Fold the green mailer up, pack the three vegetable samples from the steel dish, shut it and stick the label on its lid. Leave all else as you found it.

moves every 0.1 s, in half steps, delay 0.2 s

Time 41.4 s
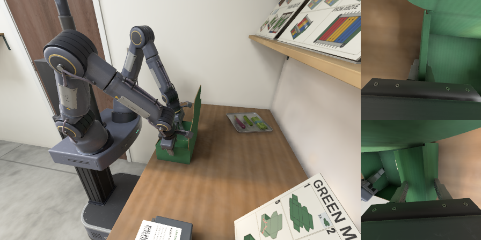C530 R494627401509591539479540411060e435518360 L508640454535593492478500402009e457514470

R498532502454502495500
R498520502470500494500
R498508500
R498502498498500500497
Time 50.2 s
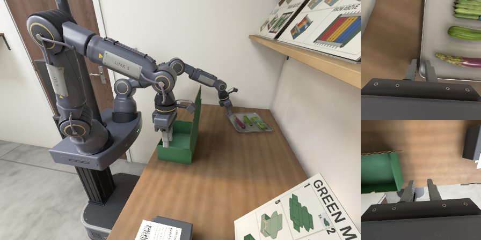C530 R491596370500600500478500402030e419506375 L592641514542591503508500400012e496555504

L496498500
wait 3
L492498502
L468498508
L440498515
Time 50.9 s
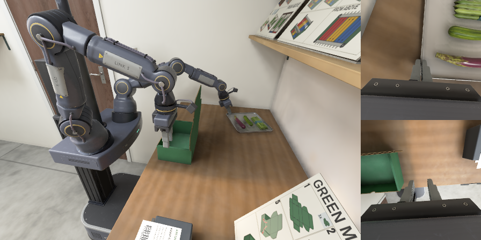C530 R491596370500600500478500402030e419506375 L592641514542591503508500400003e496555504

L424498519
L424498521
L424498521
L424498521
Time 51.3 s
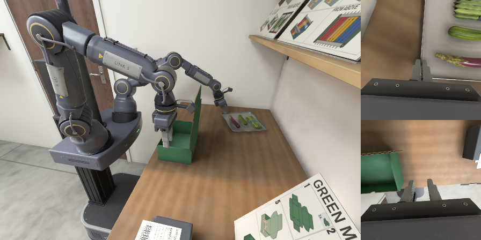C530 R491596370500600500478500402030e419506375 L582641516543590503508500400003e491546506

L426498519
L424498519
L426498519
L426498519
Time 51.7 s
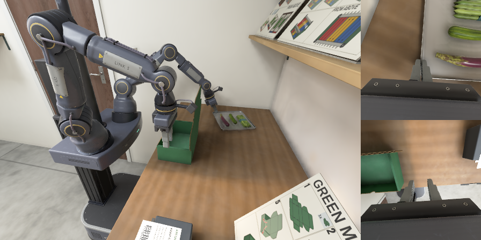C530 R491596370500600500478500402030e419506375 L566641521543590503508500400003e483535511

L426498519
L430498517
L456498511
L482498504
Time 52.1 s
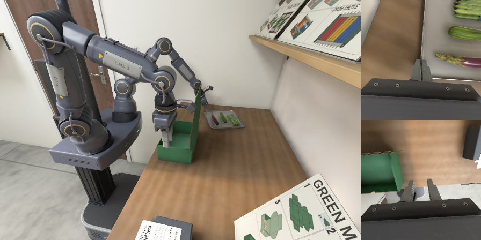C530 R491596370500600500478500402030e419506375 L551641525543590503508500400003e476528515

hold
hold
hold
L496498500500500502540
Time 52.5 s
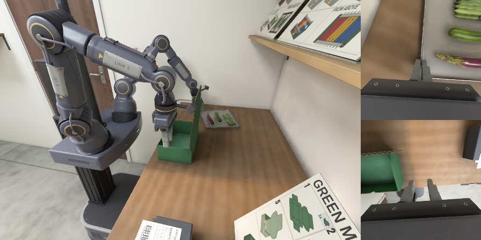C530 R491596370500600500478500402030e419506375 L546641526543590503508500400003e473526517

L496498500500500502540
L496498500500500502540
L496498500500500502540
L498498500500500502540
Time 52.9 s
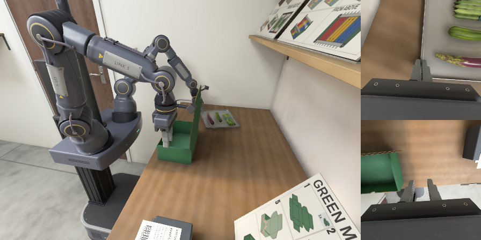C530 R491596370500600500478500402030e419506375 L546641526543590503508500400003e473526517

L500498500500500500529
hold
hold
hold
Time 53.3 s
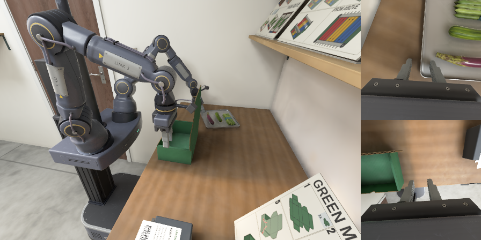C530 R491596370500600500478500402030e419506375 L546641526542591503508500400043e473526517

L498498498
hold
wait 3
L498476500
L498436500
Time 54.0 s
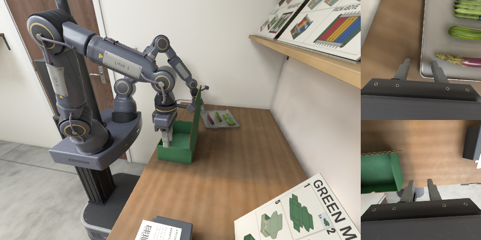C530 R491596370500600500478500402030e419506375 L546641526542591503508500400050e473526517

L500418492498488502500
L502430480494468506500
R498500498 L506456464488448510500
L507474452484432514500
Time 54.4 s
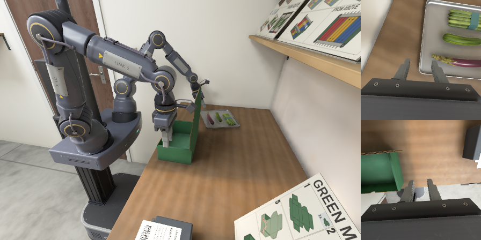C530 R491595370500600500478500402030e419506375 L546629525541591505514499401050e468521514

L507486448482422516500
L507490446480420516500
L507490444480418516500
L507490442480418516500
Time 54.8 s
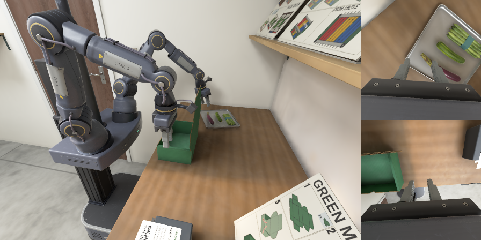C530 R491596369500600500478500402030e419506375 L547624515527596511560492421050e470519498

L507488442480418516500
L505488442480420516500
L505498446482426514500
L505514454486436512500
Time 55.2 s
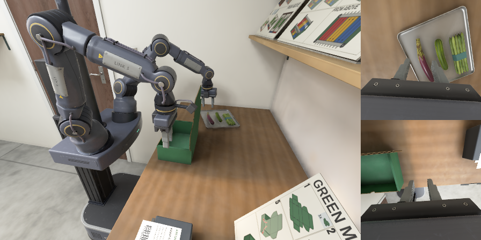C530 R491596369500600500478500402030e419506375 L549622505512599509593492463050e476525485

L504518470490456508500
L500510486494480504500
hold
L498500500
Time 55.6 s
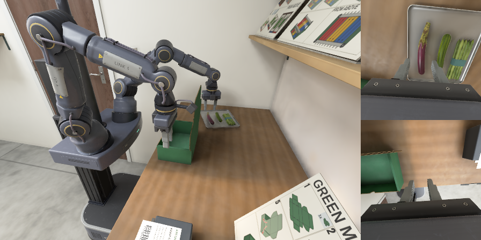C530 R491596369500600500478500402030e419506375 L551624495500600501600500509050e481531479

hold
hold
L500524500500506500492
L500552498500510500500
L500566498500508500500
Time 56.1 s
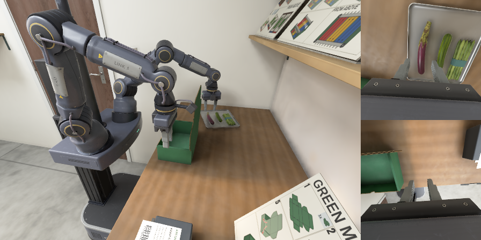C530 R491596369500600500478500402030e419506375 L551625495500600500600500509050e481532480

L500562500
L498548500
L498534500500500498500
L498516500
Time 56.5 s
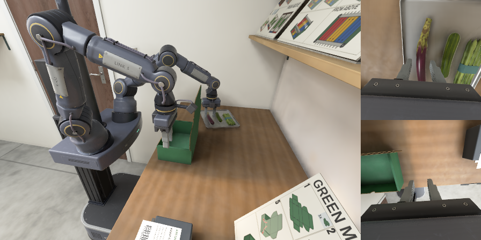C530 R491596369500600500478500402030e419506375 L551638494499600500600501505042e486537479

hold
hold
L498498500500500500473
hold
hold
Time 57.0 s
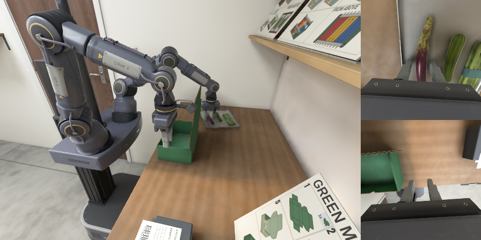C530 R491596369500600500478500402030e419506375 L551641494500600500600500505042e487539479

hold
hold
hold
hold
hold
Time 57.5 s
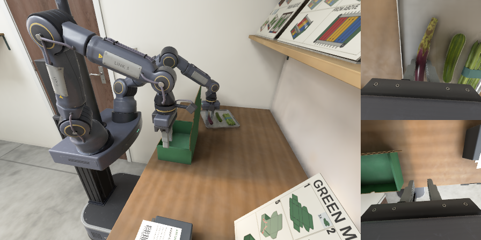C530 R491596369500600500478500402030e419506375 L551641494500600500600500505022e487539479

L500452500
L498408500500500500492
L488392502
L474406504500502498500
L456426507500508484500
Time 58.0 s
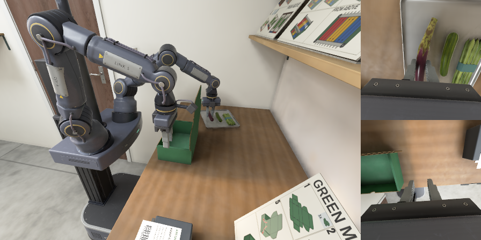C530 R491596369500600500478500402030e419506375 L551632494500600500600500505022e484535480

L436444505498514470500
L418458507498518464500
L408468501496520464504
L406484479496518464500
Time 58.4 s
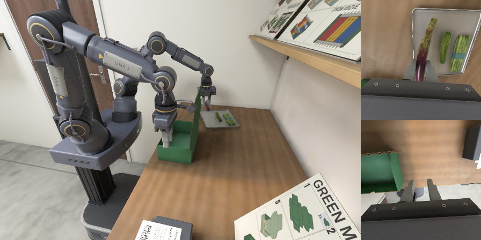C530 R491596369500600500478500402030e419506375 L543616495511599499599489500021e469519483

L409496451498516466500
L419508419498516468500
L429512395498514472500
L440512379498510482500
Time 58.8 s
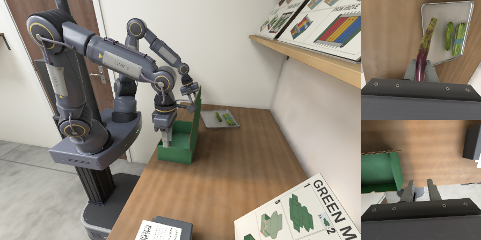C530 R491596370500600500478500402030e419506375 L524612491537593493592462487021e444505494

L450508371
L460506368
L464504364
L466502362
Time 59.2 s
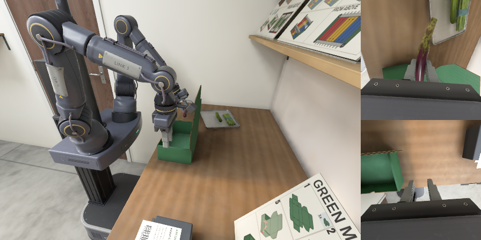C530 R491596369500600500478500402030e419506375 L512615466549586489584450481021e434503482

L470502366
L476510376
L487522396
L511548430
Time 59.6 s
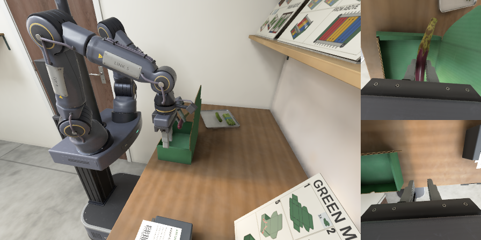C530 R491596369500600500478500402030e419506375 L505616437549587490584450481021e423509458

L534572466
L546582487
L546582493
L534560496
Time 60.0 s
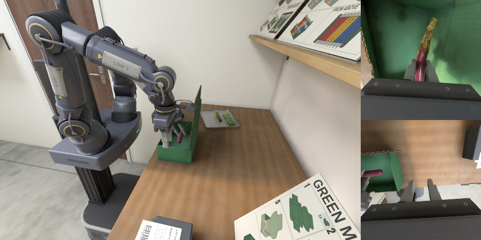C530 R491596369500600500478500402030e419506375 L507625421549587490585450481021e426518443

L520534500
L510512502
hold
hold
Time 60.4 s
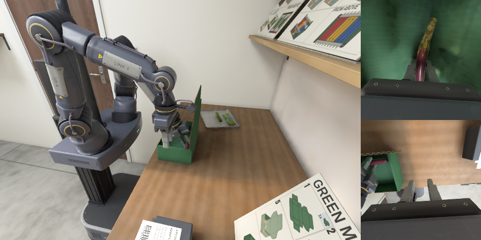C530 R491596369500600500478500402030e419506375 L514638420549587489585450481021e440525438

hold
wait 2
L500498504
hold
hold
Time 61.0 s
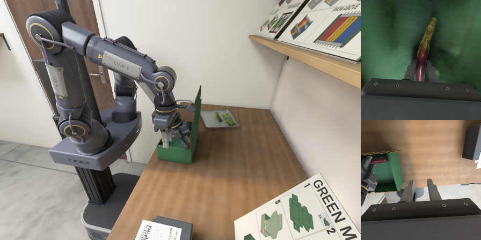C530 R491596369500600500478500402030e419506375 L515639420549587489584450481021e441525438

hold
L498498502500500500512
hold
hold
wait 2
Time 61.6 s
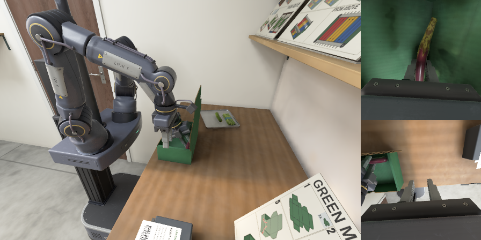C530 R491596369500600500478500402030e419506375 L515639420549587489585450481023e441525438

L498500502
hold
hold
hold
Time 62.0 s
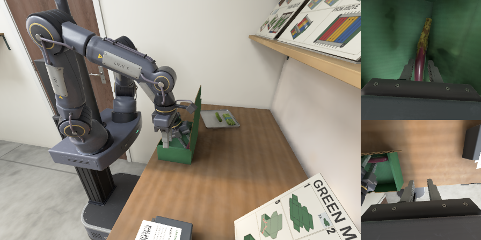C530 R491596369500600500478500402030e419506375 L515639420549587489585450481033e441525439

hold
L486478504
L464438510
L448408515
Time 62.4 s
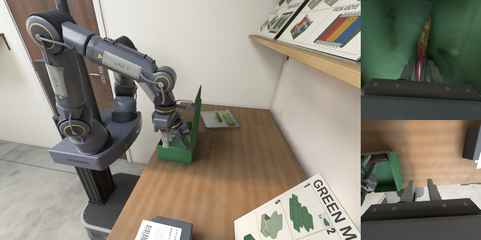C530 R491596369500600500478500402030e419506375 L515639420549587489585450481033e441525438

L444402519
L460418539
L485444572
L507470604
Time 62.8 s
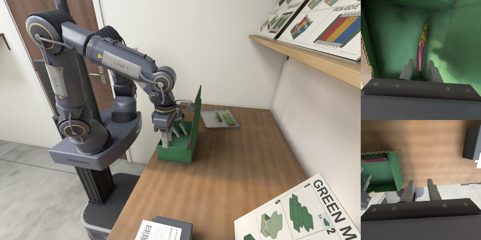C530 R491596369500600500478500402030e419506375 L505621423549587489584450481033e425516445

L522488624
L528494634
L528496632
L530494634
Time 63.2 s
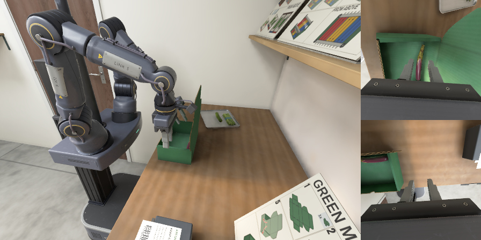C530 R491596369500600500478500402030e419506375 L507616445549587489585450481033e426507462

L534492634
L542490629502496506500
L552488619502490516500
L567486605504486524500
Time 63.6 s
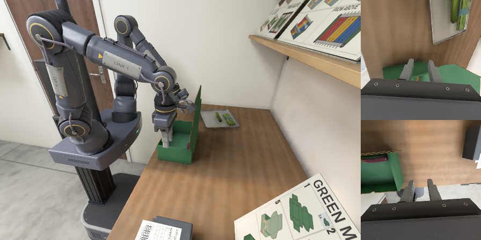C530 R491596369500600500478500402030e419506375 L513614473548587489585450481033e435503485

L579490587504484528500
L597500565504484530500
L608514539502484530500
L616522519502484530500
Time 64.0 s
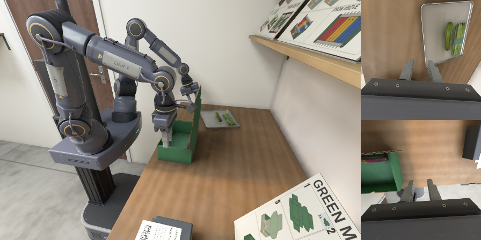C530 R491596369500600500478500402030e419506375 L528612494533594495594467489033e447506492

L608524507502484528500
L604524505502486524500
L594534505502488522500
L580542503500490518500
